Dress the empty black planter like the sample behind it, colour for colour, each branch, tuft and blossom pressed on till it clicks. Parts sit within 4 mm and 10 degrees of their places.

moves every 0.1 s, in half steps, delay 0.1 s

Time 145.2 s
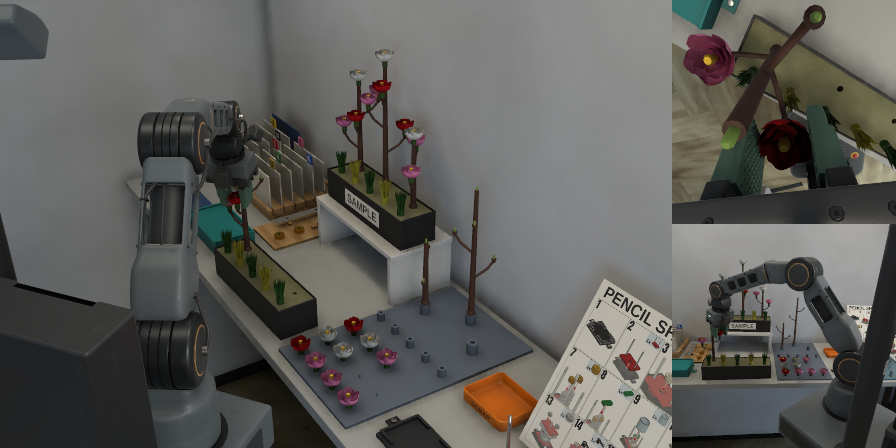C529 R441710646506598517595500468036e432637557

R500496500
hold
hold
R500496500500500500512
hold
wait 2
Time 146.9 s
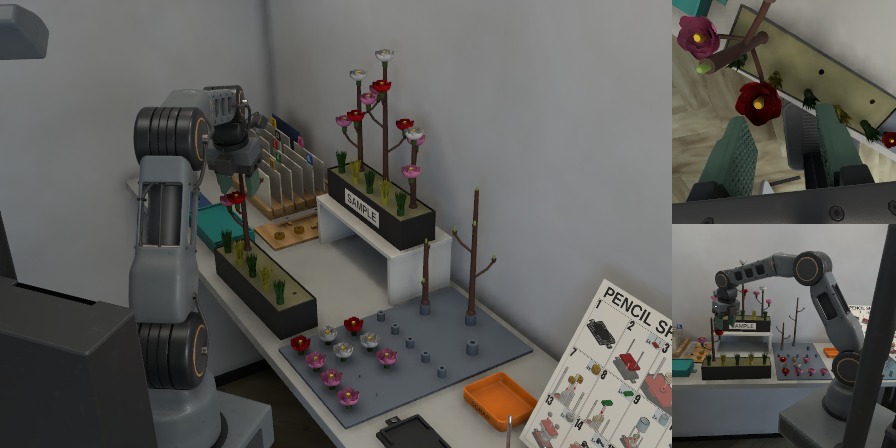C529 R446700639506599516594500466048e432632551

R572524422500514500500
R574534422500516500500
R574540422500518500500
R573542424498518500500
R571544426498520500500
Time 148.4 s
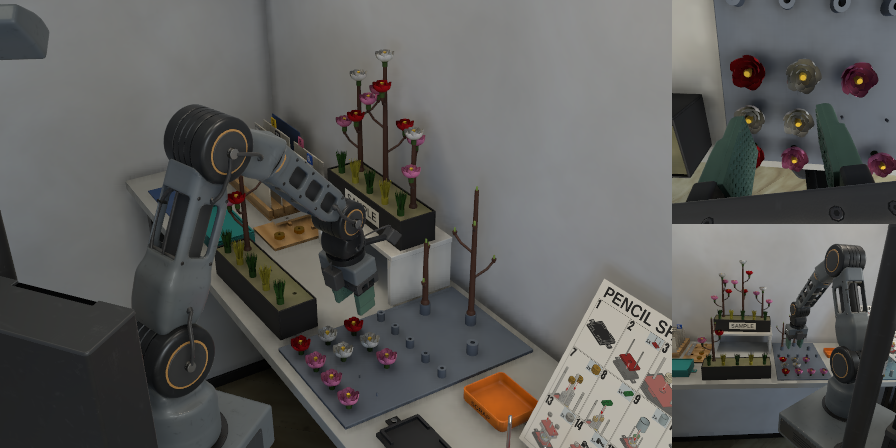C529 R503734579512599511566501425048e451627531

R555550443500508500500
R545548456500504498500
R530540471
R517530485
R507516495
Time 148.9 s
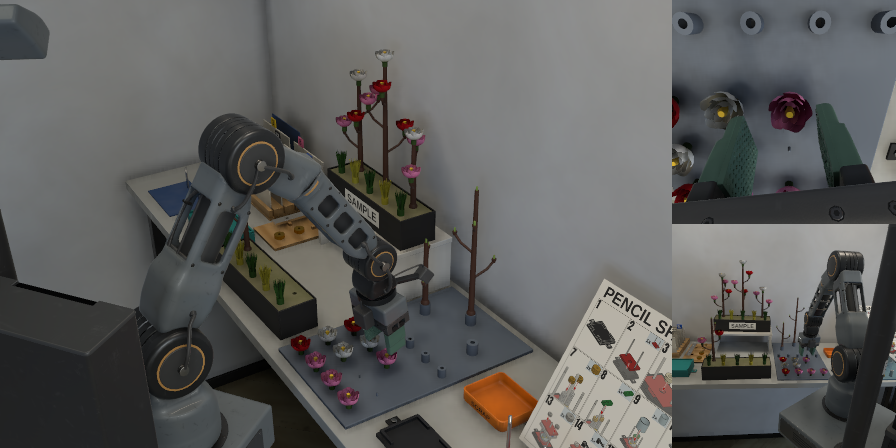C529 R513745569513599511563500422048e461631532

hold
hold
hold
R500512500
R500524502
R500534502
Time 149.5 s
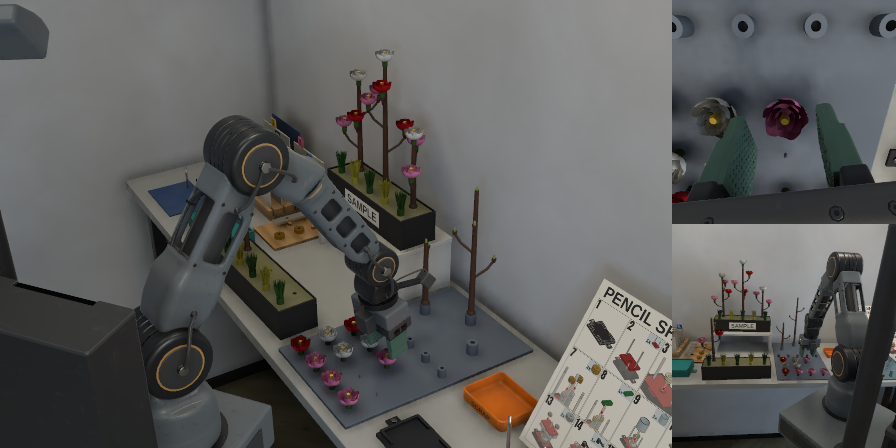C529 R513747569513599511563500422048e462632532

R500534502
R500528500
R500520500
R500512500
hold
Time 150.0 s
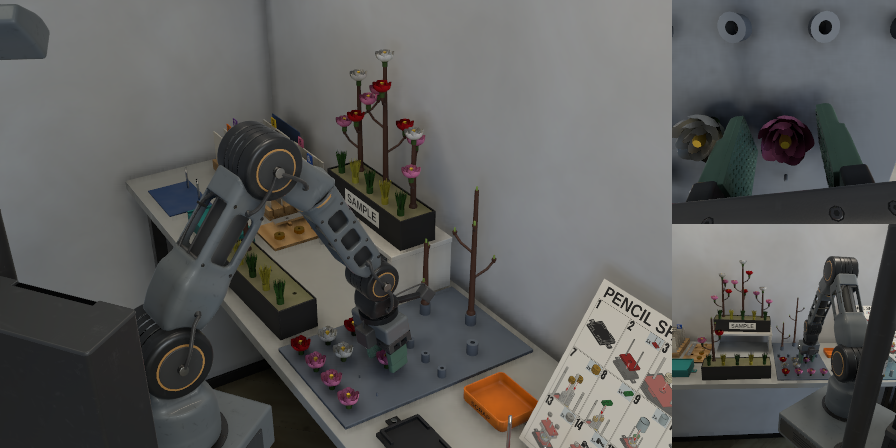C529 R513755569513599511563500422048e467636536

hold
hold
R500498500500500500478
hold
hold
hold
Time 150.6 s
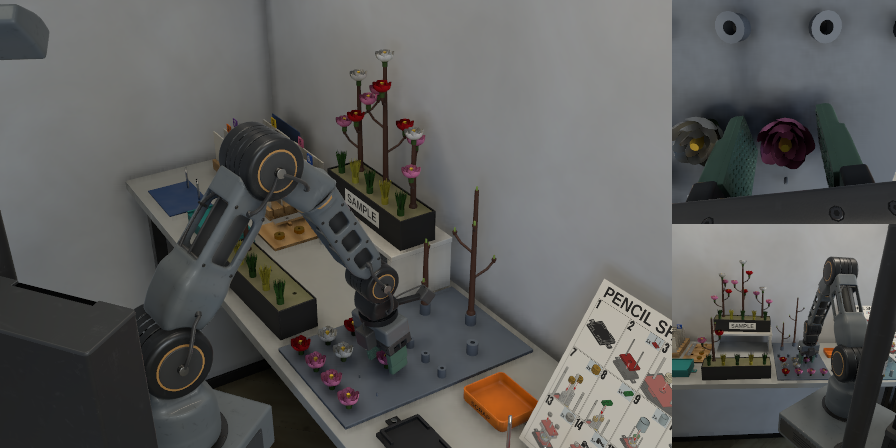C529 R513755569513599511563500422042e467636536

hold
hold
hold
hold
R500492500
R500474502
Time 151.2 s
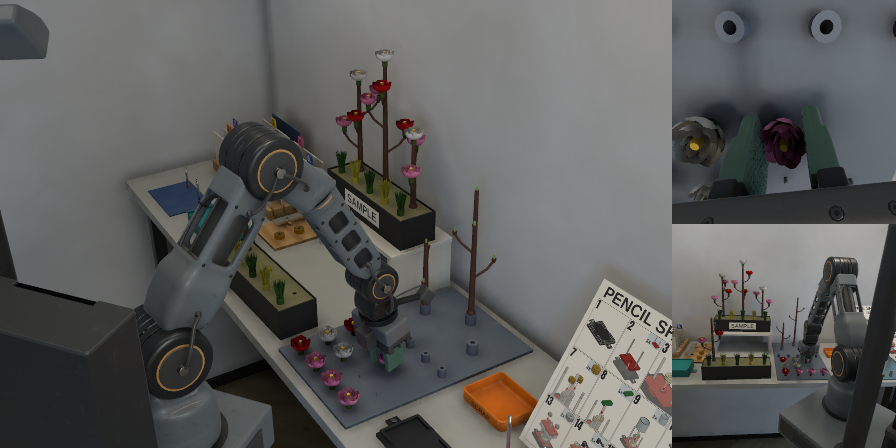C529 R513755569513599511563500422029e467636536

R493454513
R482440533
R468434553
R459434568
R455438577
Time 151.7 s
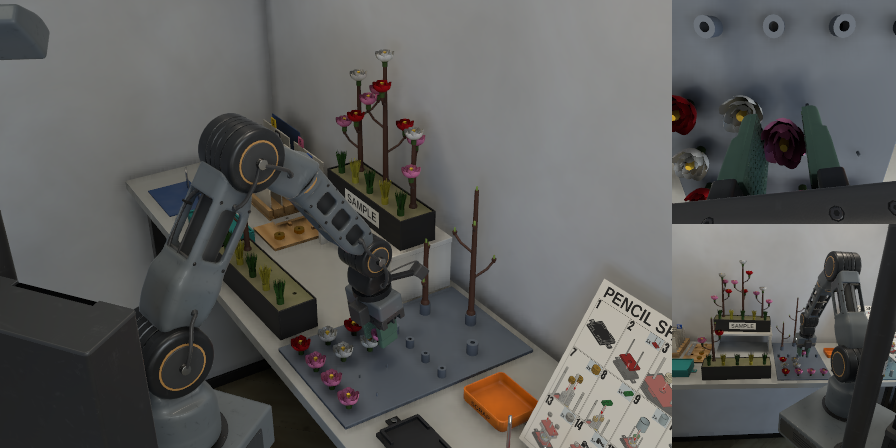C529 R509741577513599511563500422029e456630534

R452442583
R450444584
R449448586500498500500
R447450586
R447452586
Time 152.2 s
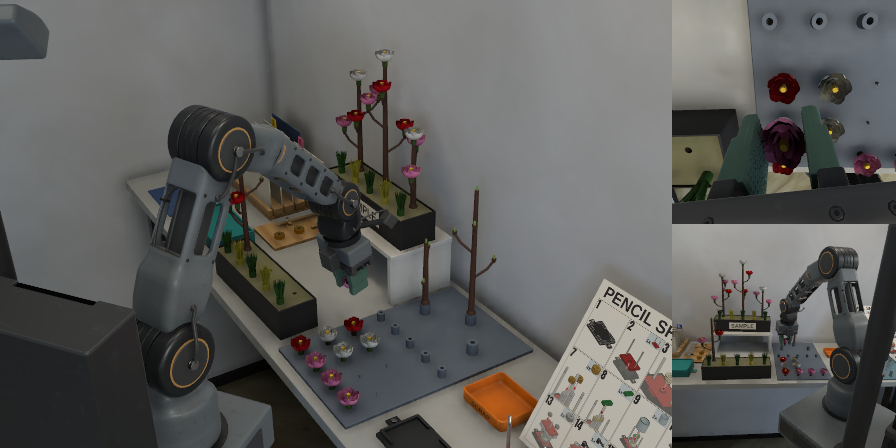C529 R496726598514599510564499423029e448628537

R447452586502498502500
R447452588
R447452586500498500500
R445452585
R443454585
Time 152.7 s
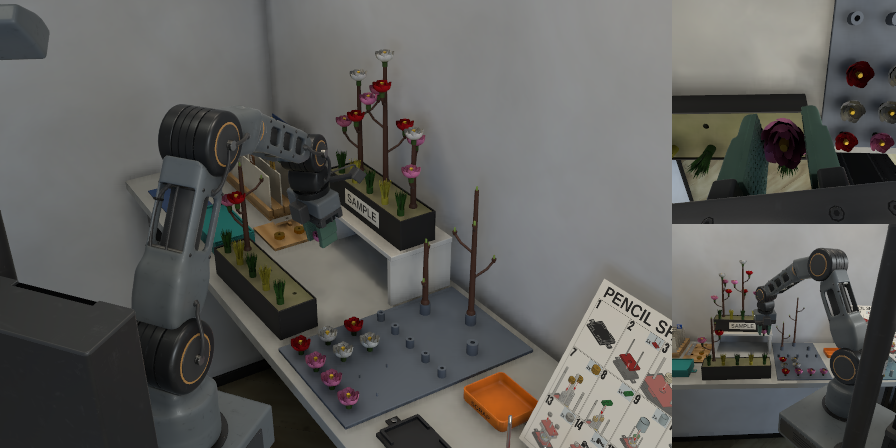C529 R483715619513599510564499424029e444630543

R445454585502498500500
R443454585
R444454583
R442456583
R442458581500498500500
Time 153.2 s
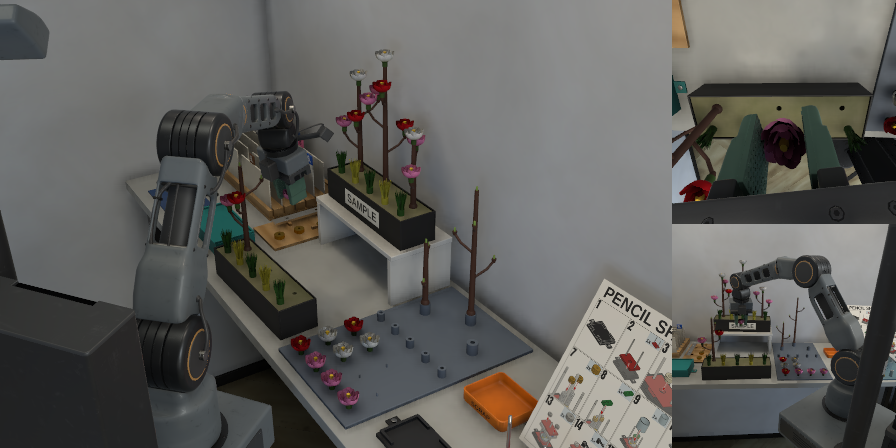C529 R469703641513599511565499424029e440636555

R445464575
R451472564
R462486550
R475498534
R486506520
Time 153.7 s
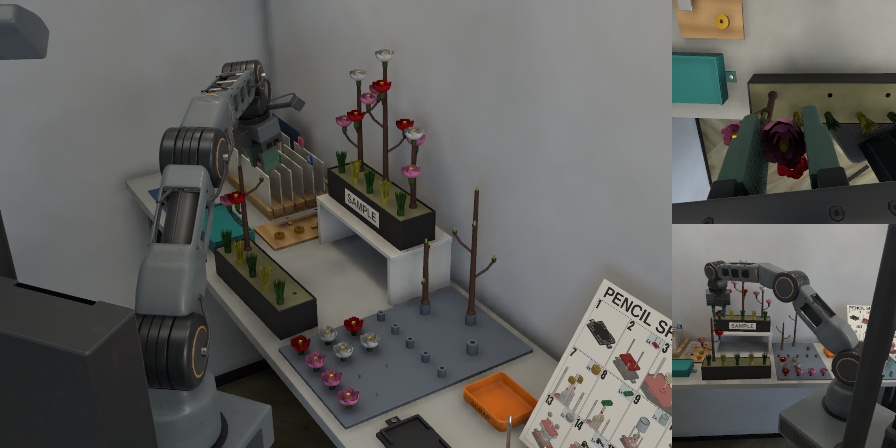C529 R455695658513599510566499425029e437649569

R495504507
hold
hold
hold
R500510502
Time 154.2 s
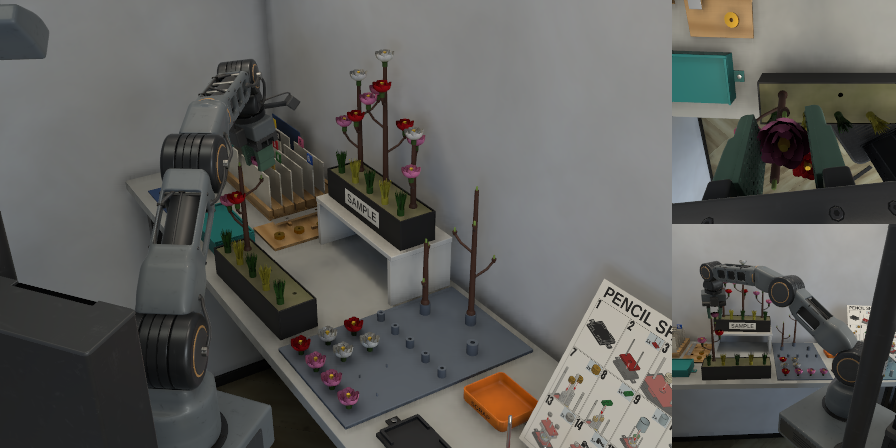C529 R453696661513599511566499425034e436652571

R502518502
R502520502
R500516500
R500514500
R500518500
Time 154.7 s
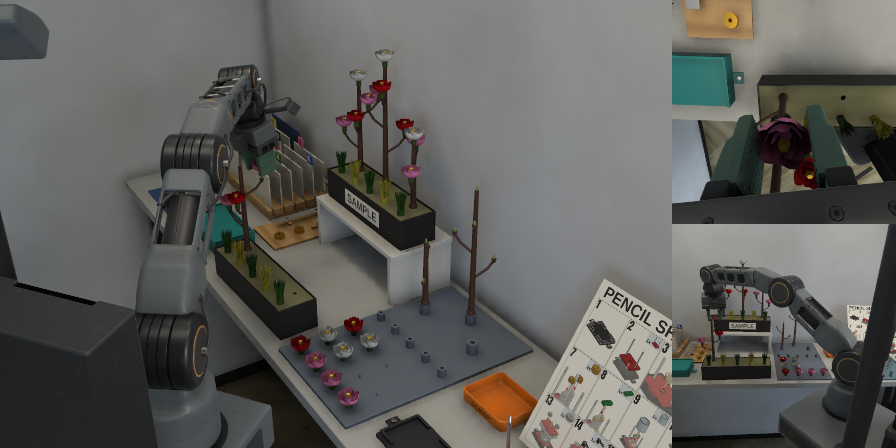C529 R453699661513598511566500425035e436652571

R500524500
R500530500
R500528500498500502500
R500524500
R500508500
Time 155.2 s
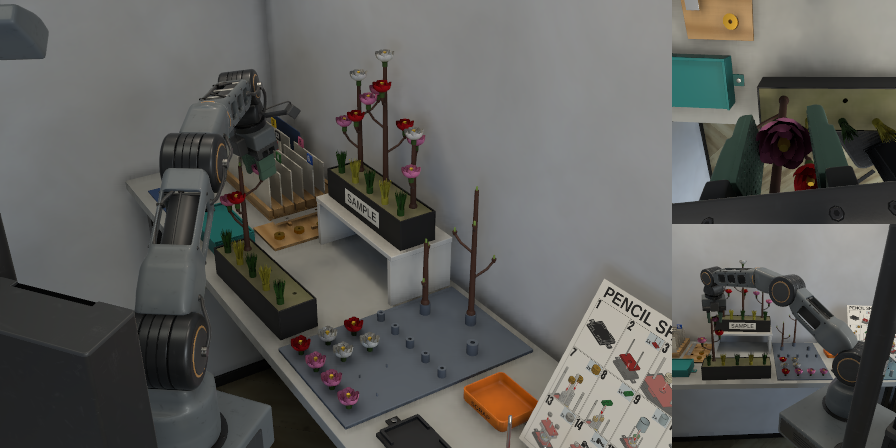C529 R453701661513598512566500425036e436652571

R500498500
R500496500
hold
hold
R500496500500500500512
hold
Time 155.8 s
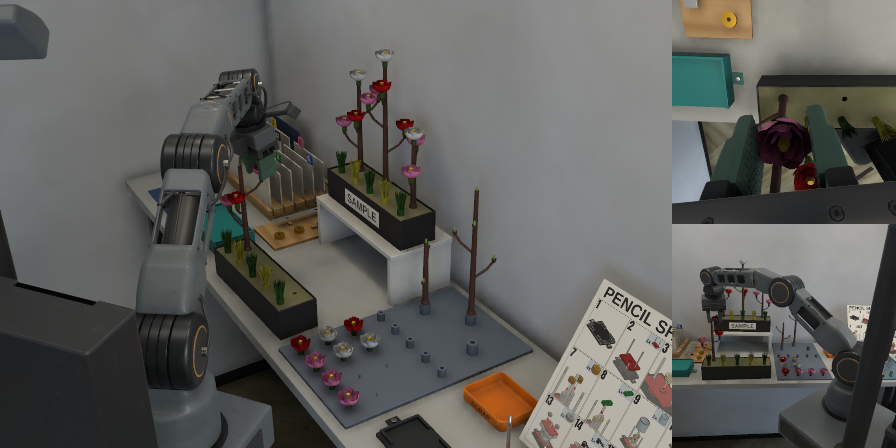C529 R453701661513599511566500425036e436652572

hold
hold
hold
hold
R500490498
R496472497
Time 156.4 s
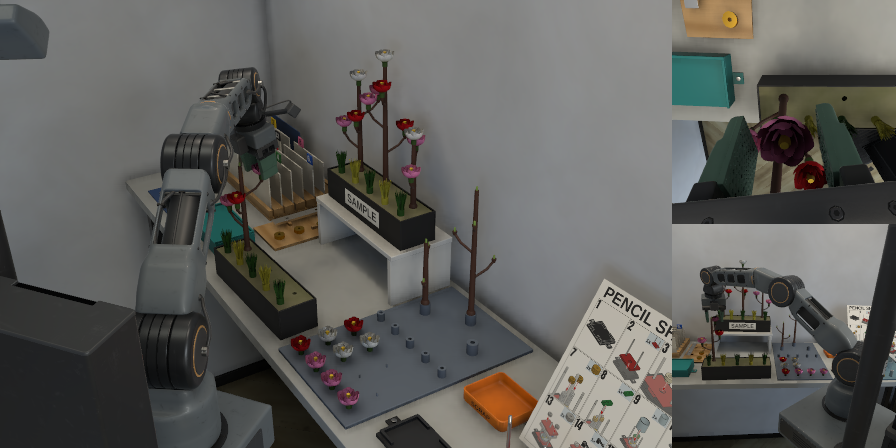C529 R453700661513599511566500425048e436652572

R500458492
R505458485
R518468469
R534480449
R549496432
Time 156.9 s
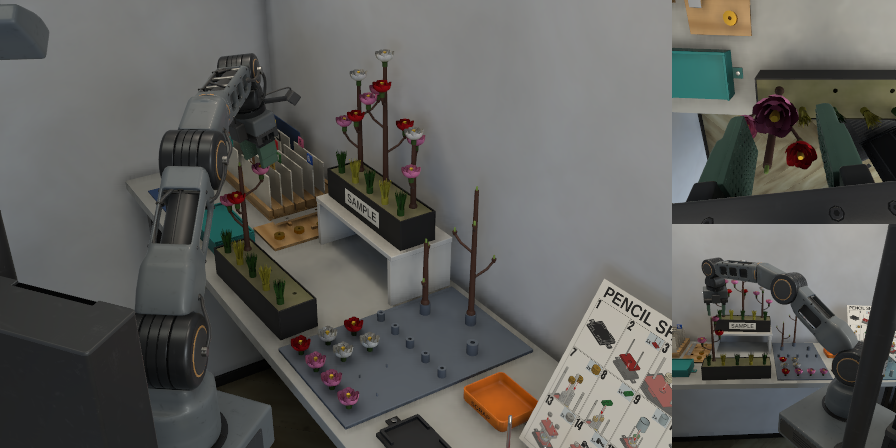C529 R455691657513599511566500425048e437645566

R558514419500502500500
R561530416
R561538416
R560546418
R558552419500502500500
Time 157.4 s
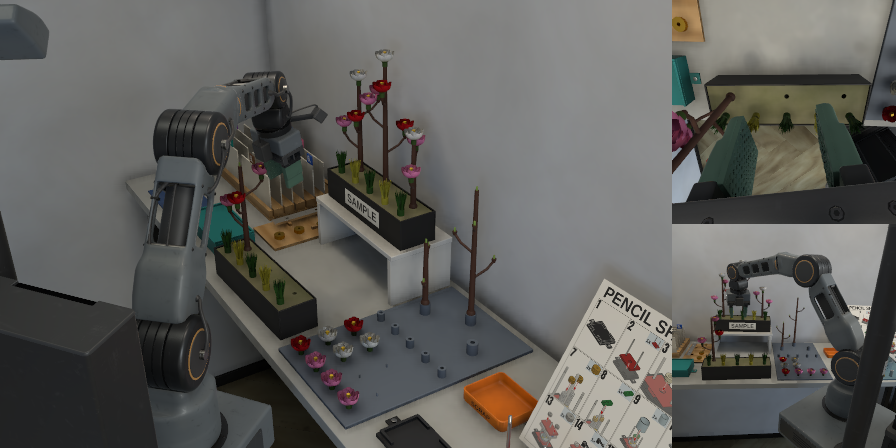C529 R469696638513599511565500424048e440634551

R554556420
R551558422
R551560422498502500500
R551562424
R551564424
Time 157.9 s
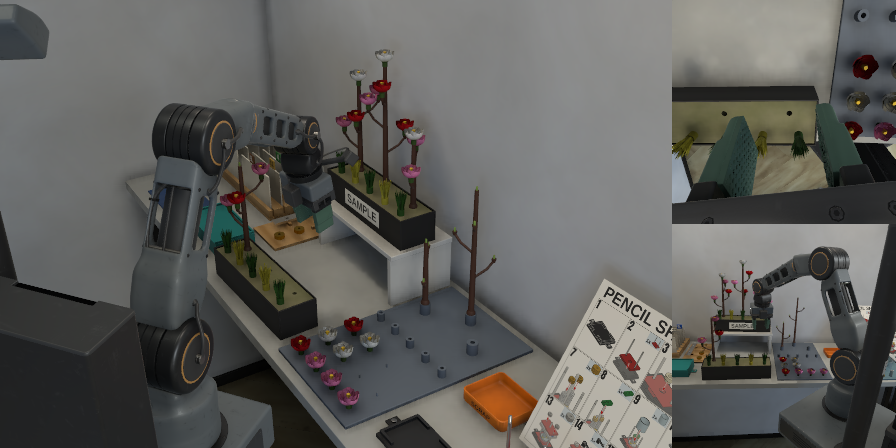C529 R484712615513599511564500423048e444628540

R548564426
R547564425500502500500
R547566425
R546568427
R543568431
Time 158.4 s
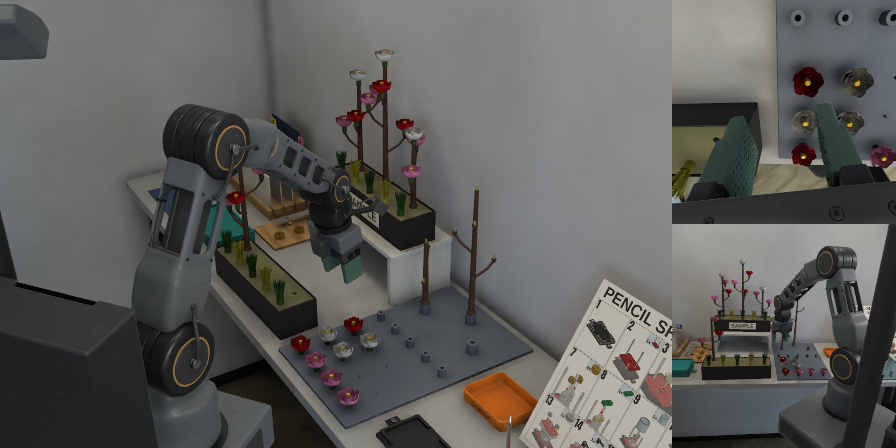C529 R496727598513599511563500423048e448628537

R540566438
R534558449
R525548464
R516536479
R508524489
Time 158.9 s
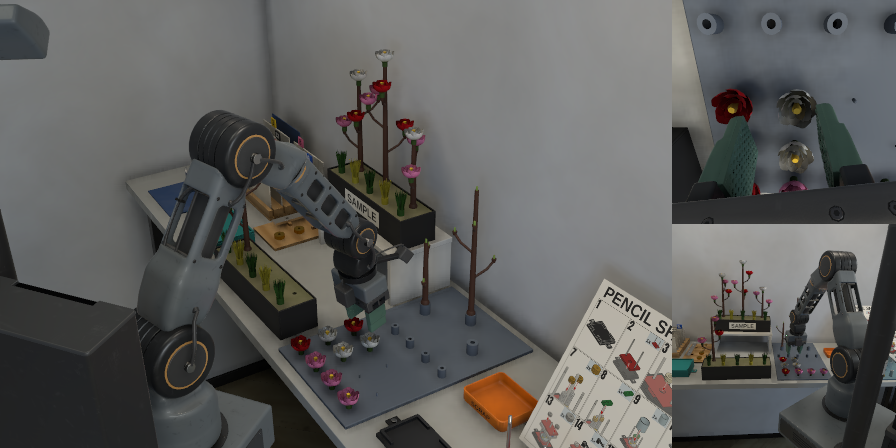C529 R505744583513599511563501423048e458632537

hold
R500502500
R500500502500502500500
hold
hold
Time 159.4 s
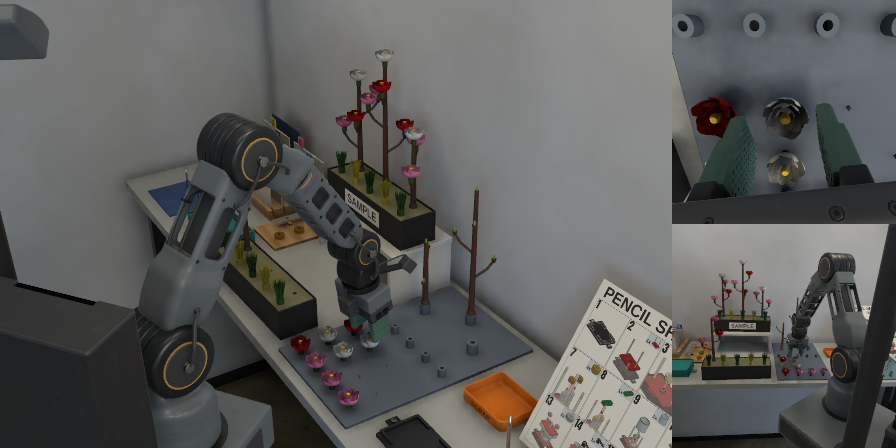C529 R506746582513599511563500422048e459633538

R500510500
R500524500
R502534500
R502534500
R500528500
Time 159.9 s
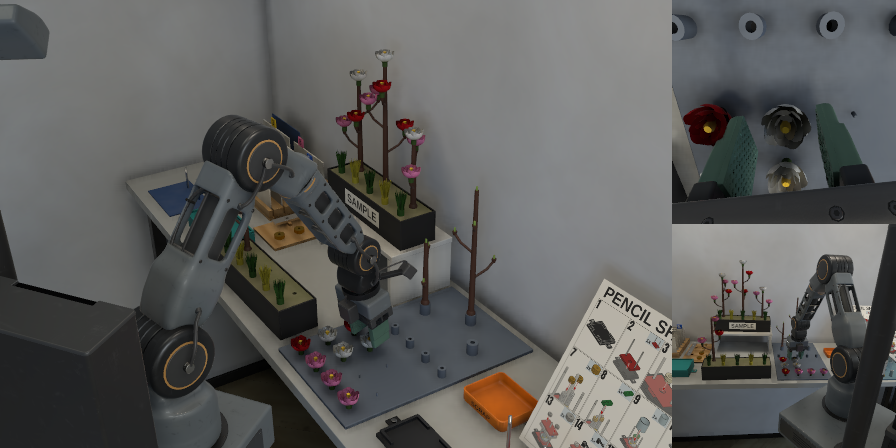C529 R506750582513599511563500422048e461635540

R500520500
R500510500
R500504500
hold
hold
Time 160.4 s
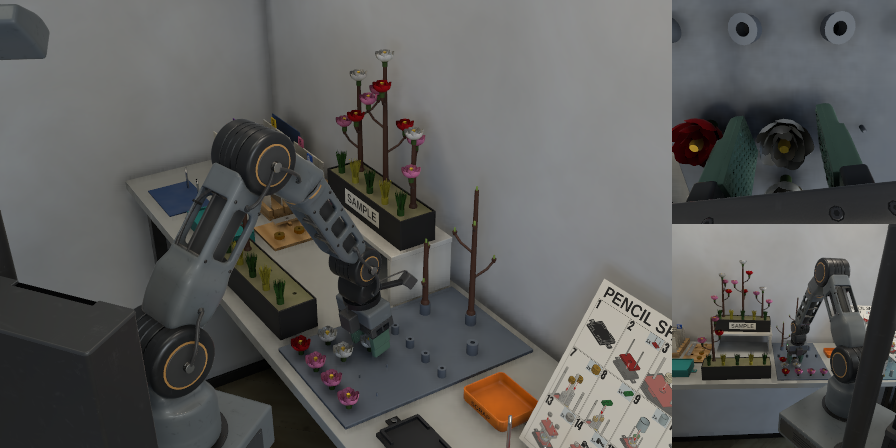C529 R506755582513599511563500422048e463637542

R500500500500500500478
hold
hold
hold
hold
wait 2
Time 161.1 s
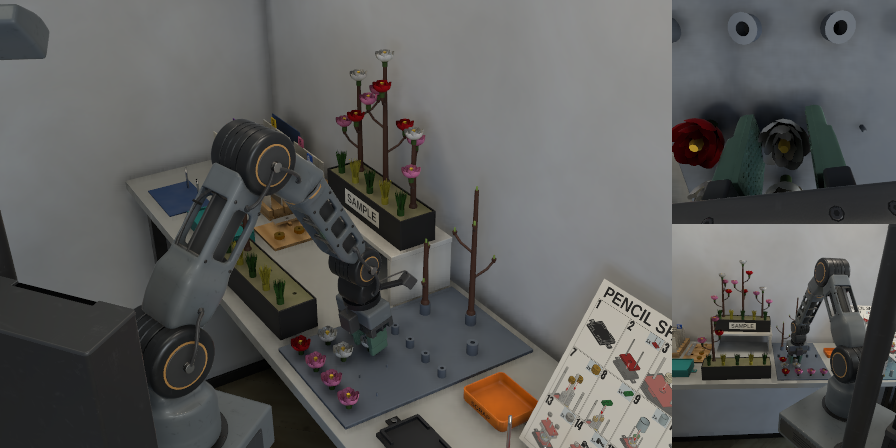C529 R506755582513599511563500422030e463637542

hold
R498488500
R498470502
R488448512
R474430530
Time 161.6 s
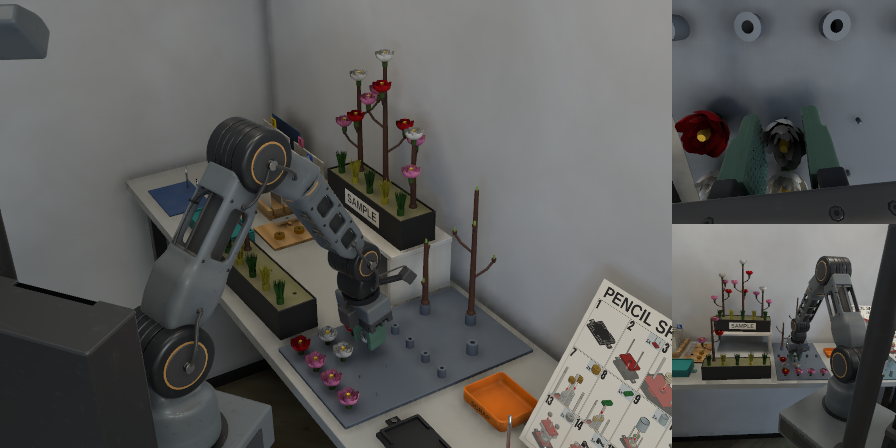C529 R506751582513599511563500422029e462636541

R459422547
R448422559500498500500
R441426566
R438430570
R440432572
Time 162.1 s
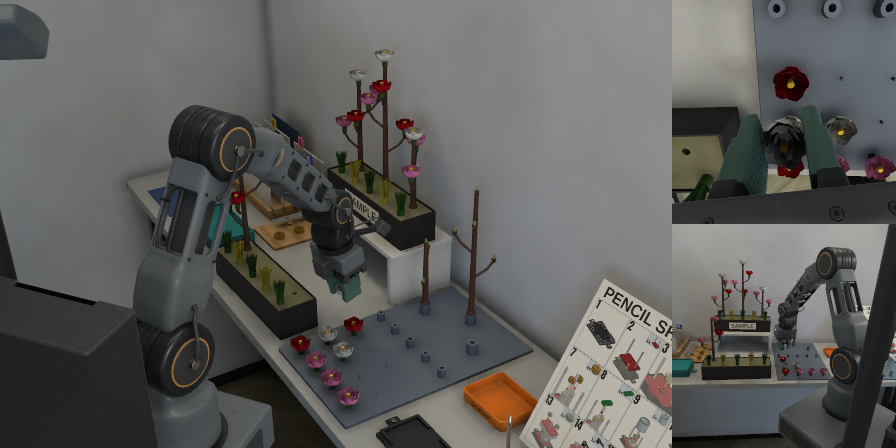C529 R492730598513599511563500423029e447628537

R439434574500498500500
R439434576
R439436576
R439438576
R439438578
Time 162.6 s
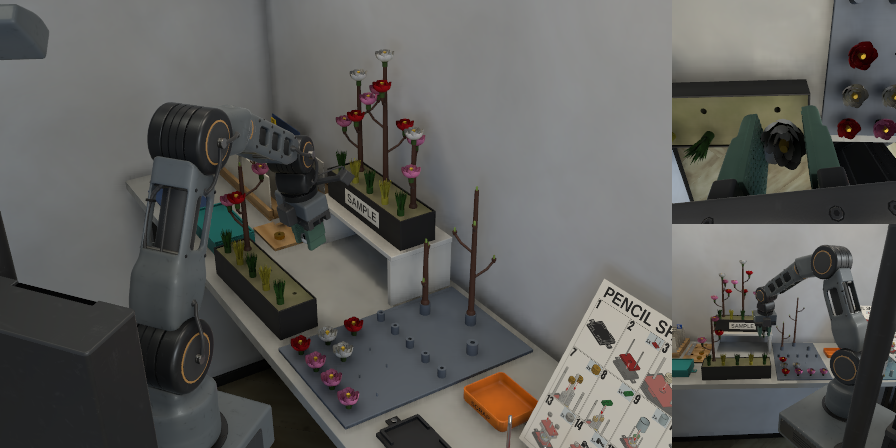C529 R478714615513599510564499423029e442628539

R439438576500498500500
R439436576
R439438578
R439440578502498502500
R439442578
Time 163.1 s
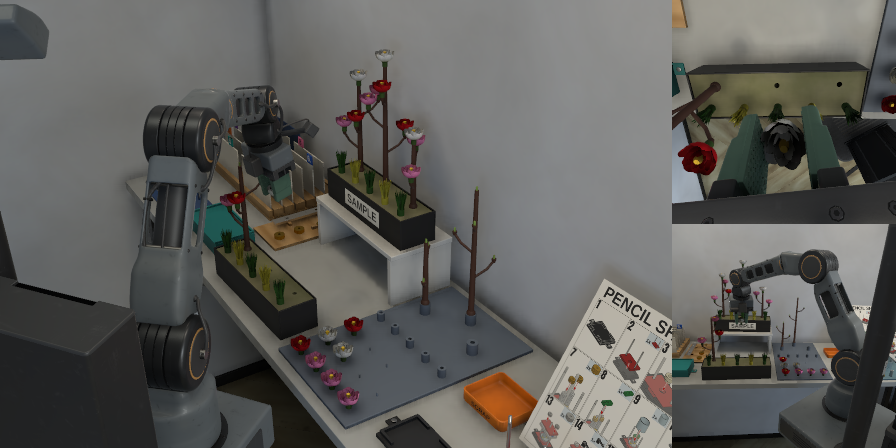C529 R460696638513599510565499424029e436633550

R437442576
R440450570
R445464563
R458480549
R471498535
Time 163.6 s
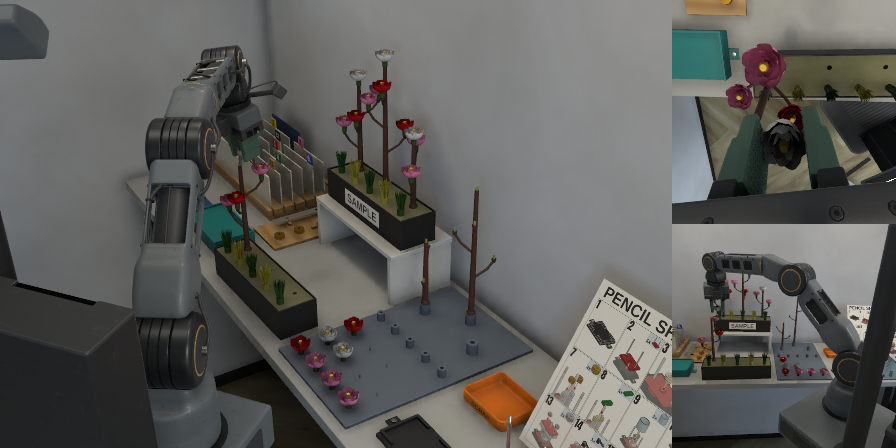C529 R445685655513599511565500424029e432644565

R484506519
hold
R500500502
hold
hold
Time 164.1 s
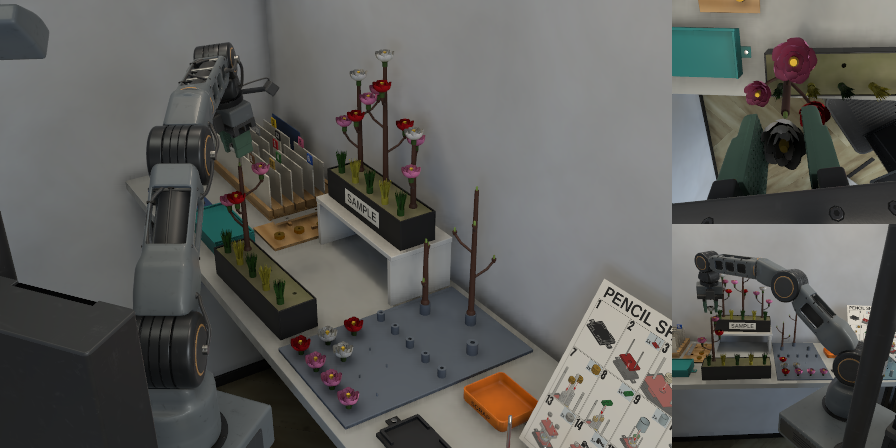C529 R443686657513599511565500424029e432647568

R500510500
R502520500
R502522500
R502516500
R500514500
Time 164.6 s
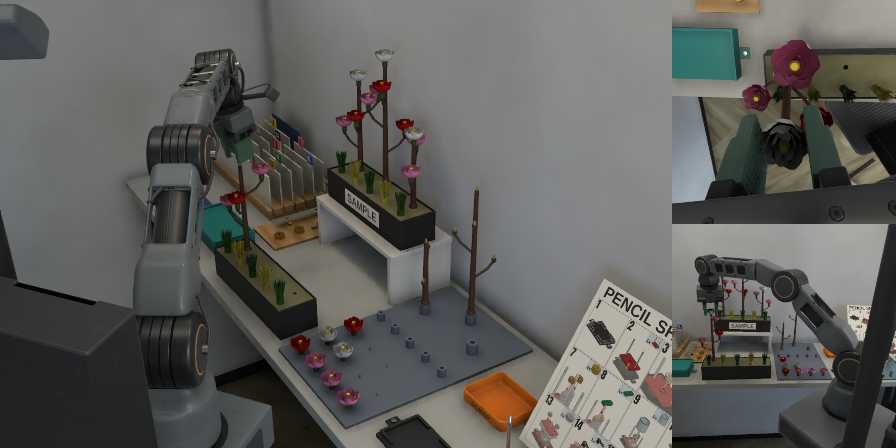C529 R443689657513599511565500424032e432646567

R500518502
R500522500
R500526500
hold
hold
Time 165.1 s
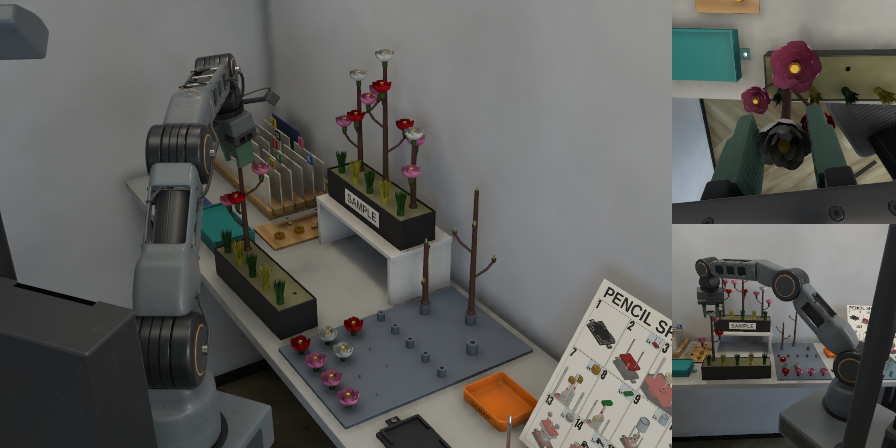C529 R443691657513598512565501424035e431646567

R500508502
R500498500
R500496500
hold
hold
R500496500500500500512
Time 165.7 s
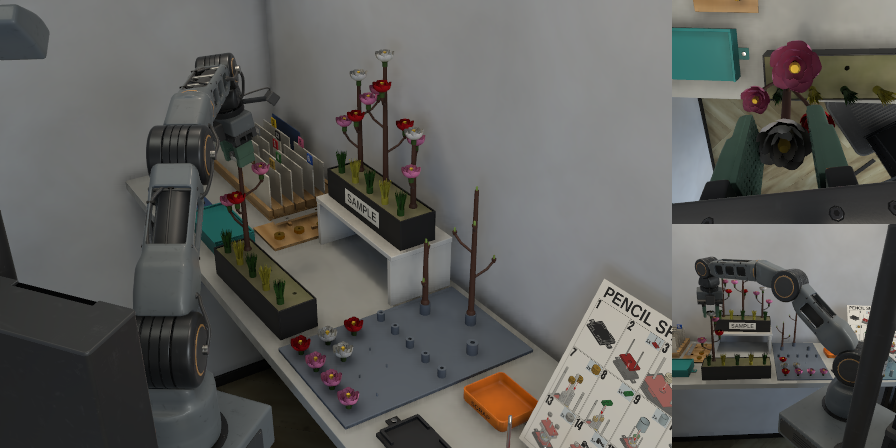C529 R443691657513599511565500424036e432646567

hold
hold
hold
hold
hold
R500496500
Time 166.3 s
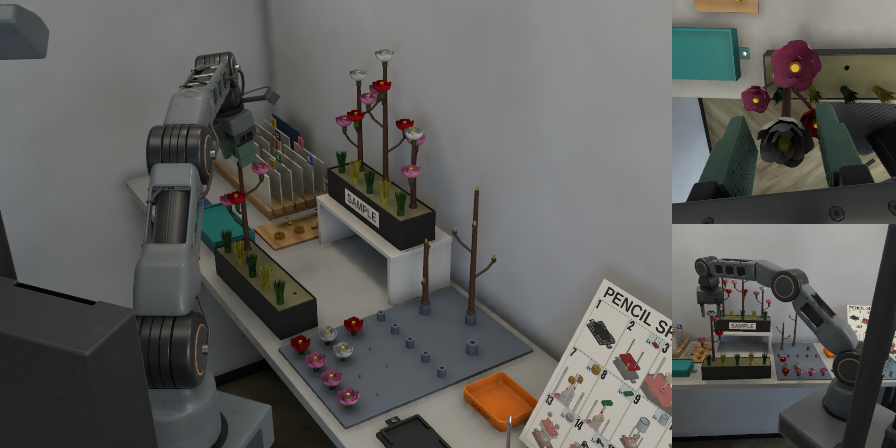C529 R443691657513599511565500424048e431646567

R498480498
R497462495
R502452488
R515454483
R544460470500500498500
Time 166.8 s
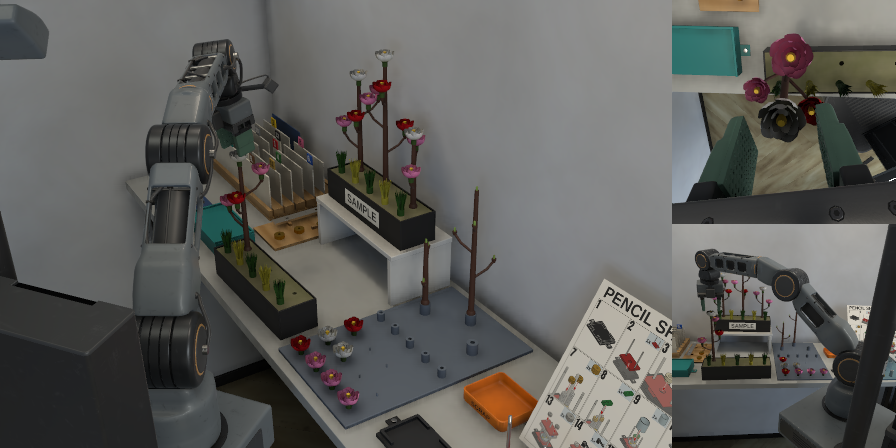C529 R443683656513599511565500424048e431646567

R569468458
R586476451
R595484449
R599492449500502498500
R601494450503502496500
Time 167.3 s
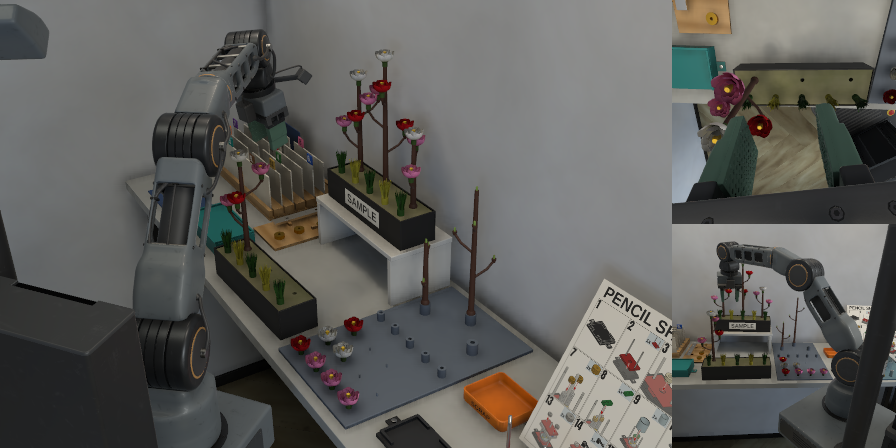C529 R466676643514598511565500424048e439637555

R601494450
R601496452
R603498452500502498500
R603498452503502496500
R601498452
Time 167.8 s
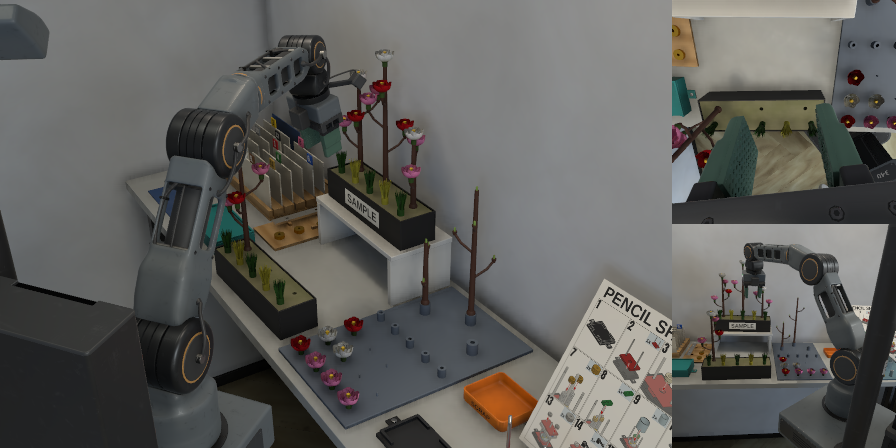C529 R492675631515598513564500423048e447633548

R601498452501502496500
R602500454501502496500
R603500452
R603500452502500498500
R601500452503502496500
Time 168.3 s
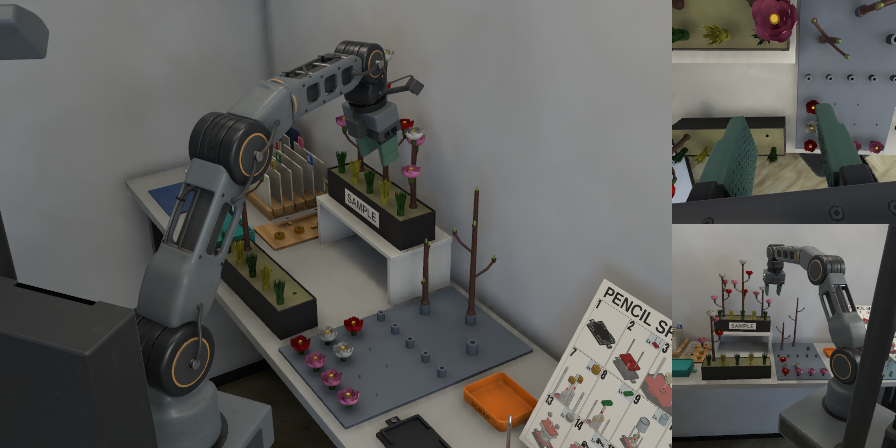C529 R516675619517597514564500423048e455635545

R601502452
R601502452
R600506454500500498500
R596510455
R583512461
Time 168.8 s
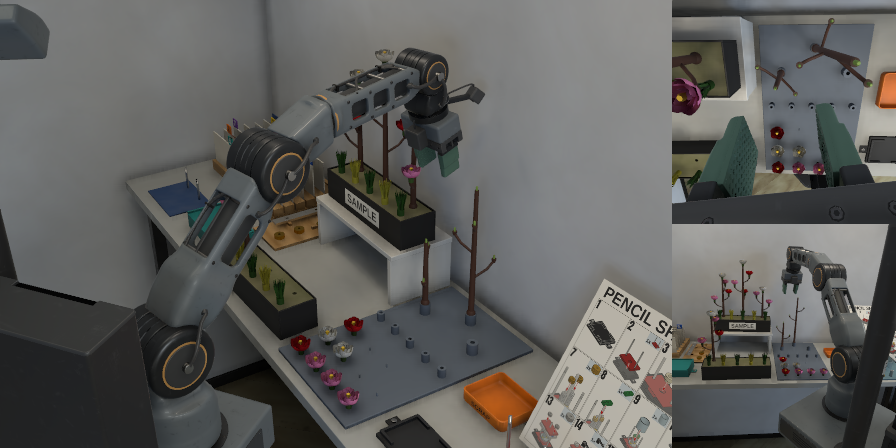C529 R545676606519597516563500422048e471644545

R569518468
R548520481
R530520489
R513512496
hold
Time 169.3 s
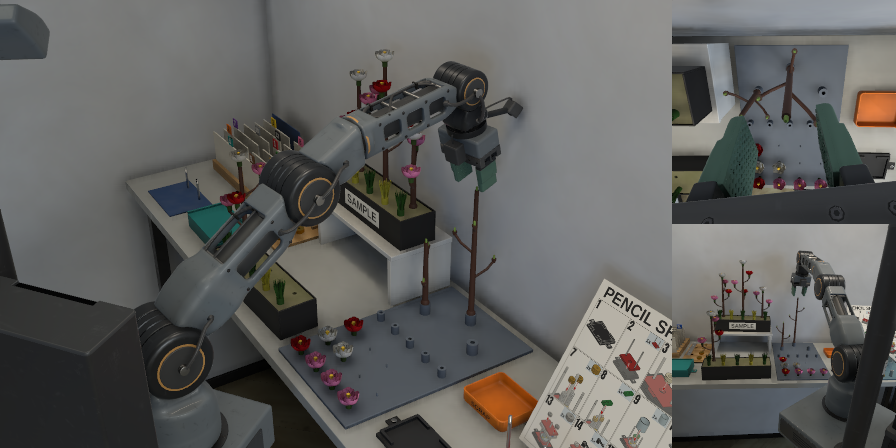C529 R556680601519597516563500422048e479652545

hold
hold
R502516502
R503534505
R505548507
R505550505
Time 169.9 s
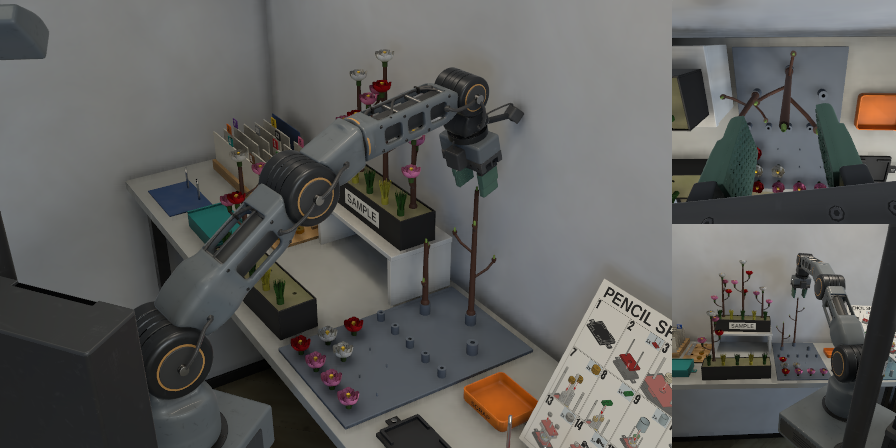C529 R557685602519597516563500422048e479652545

R504542503
R504528503
R502514502
hold
hold
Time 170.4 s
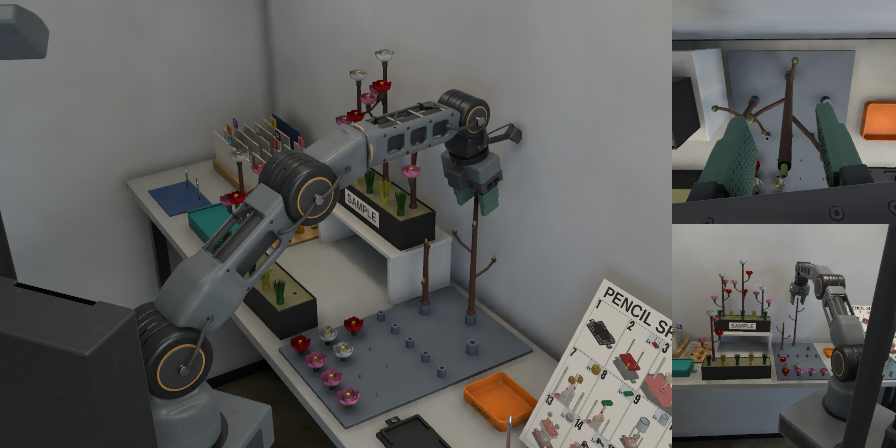C529 R557693602519597516563500422048e479652545

hold
hold
R500498500500500500460
R500498500500500500460
R500500500500500500460
R500502500500500500460
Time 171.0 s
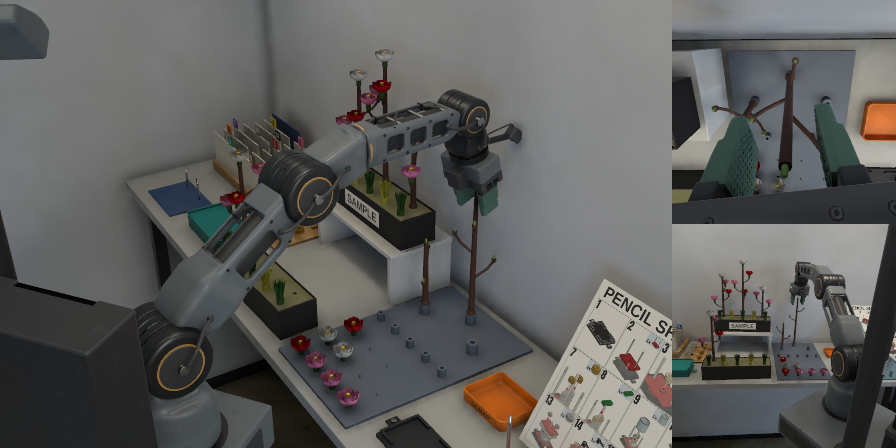C529 R557693602519597516563500422037e479652545

R500500500500500500463
hold
hold
hold
hold
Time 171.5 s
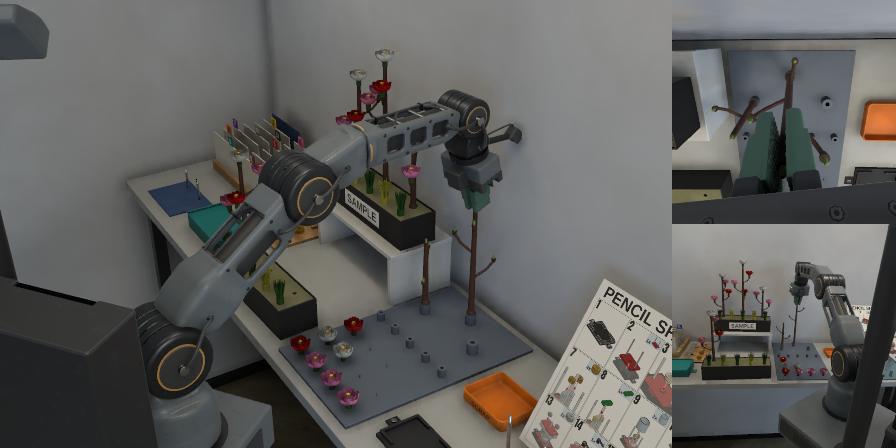C529 R557693602519597516563500422007e479652545

hold
R500498500
R500486500
R500470500
R498454498
R494444497
R479430492
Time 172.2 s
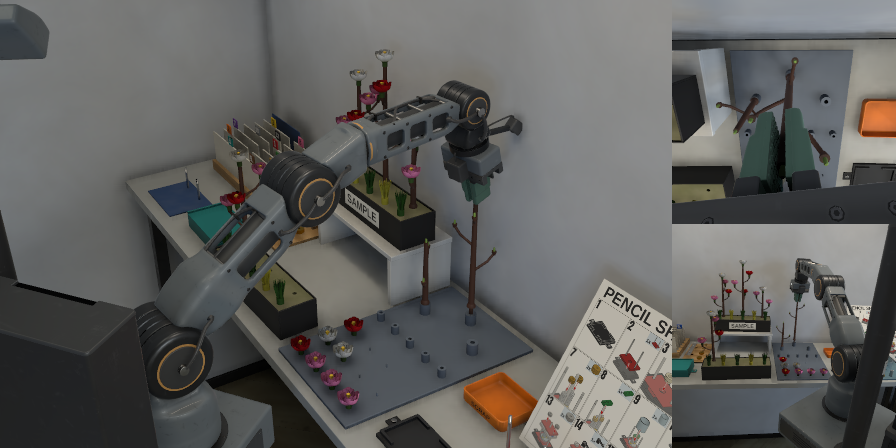C529 R557686602519597516563500422007e480653546

R463418491
R443414491
R427420497
R414432504
R408444513
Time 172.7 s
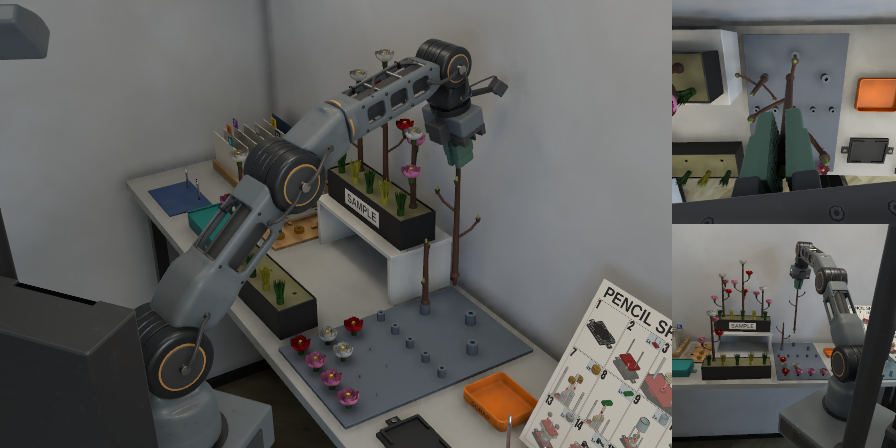C529 R544666601520597516563500422007e469641542

R402458522500498500500
R399468528
R398478534
R399488538
R399496542500498502500
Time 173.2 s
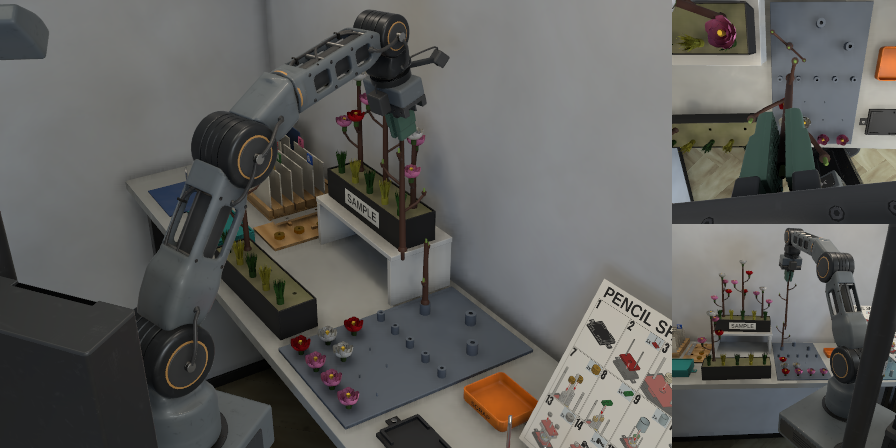C529 R519657608520597516564499423007e453630538

R399502542
R400508544
R404516547500498500500
R404520547
R404526547502498502500
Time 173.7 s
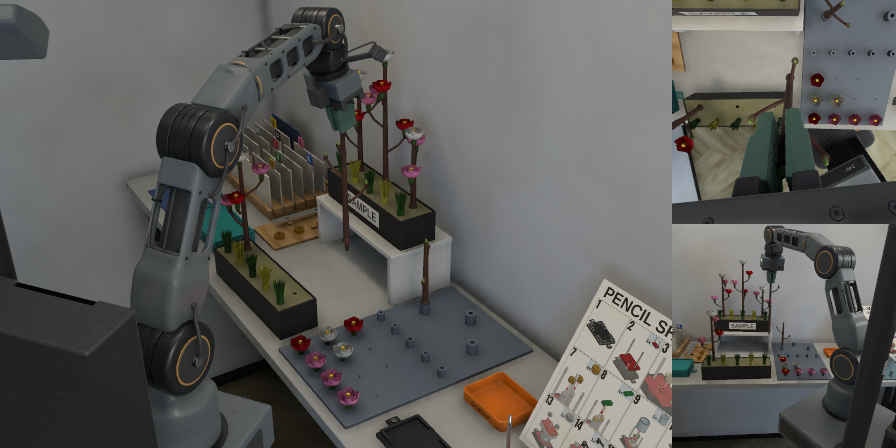C529 R493659619520597516565499424007e442627538

R408528548502498502500
R408534548
R412540545
R417544541500498500500
R431546532
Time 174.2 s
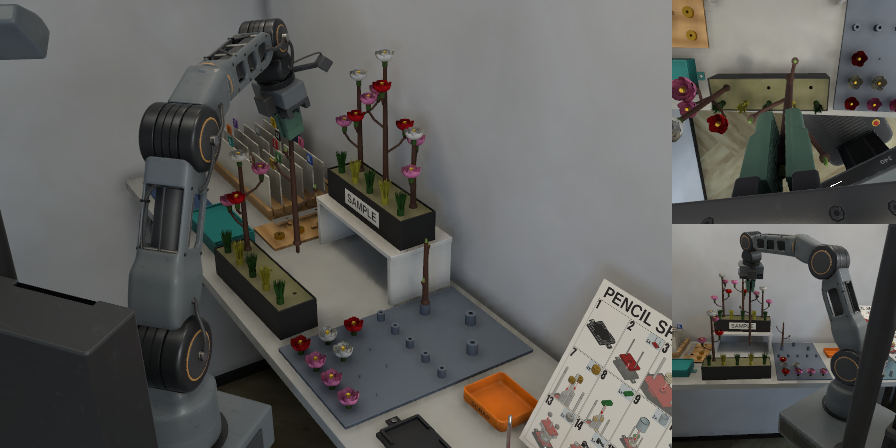C529 R468668631519597516565500424007e436628542

R445544524
R463534513
R478526508
R489514502
hold
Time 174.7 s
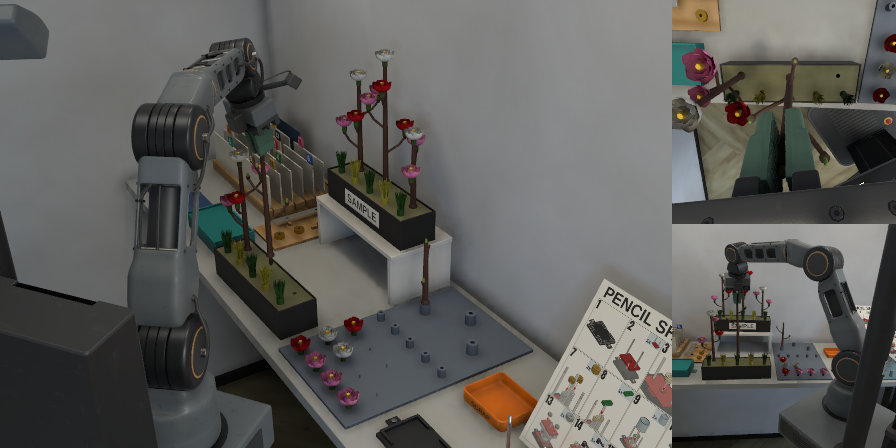C529 R457677636519597516566500425007e434628544

hold
R502500500
hold
R502506500
R500512500
